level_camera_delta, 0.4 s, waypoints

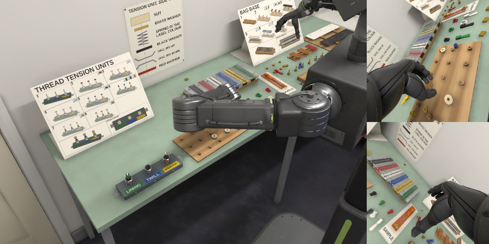R 419 642 1304, 0 100 0, -72 0 69, 81, tips 13 -10 103, 18 89 104, 3 90 105, -11 90 102, -24 88 86. L 136 859 1027, 0 100 0, 6 0 -100, 20, tips 13 -23 105, 20 -56 105, 6 -55 105, -9 -34 55, -18 -33 50. Base. Camera 933, -3 65 76, 100 4 0

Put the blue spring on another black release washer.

R500500500500500500500 L626523602500525500500t500499500i500500500m500500500r500500500l500500500 B500500500
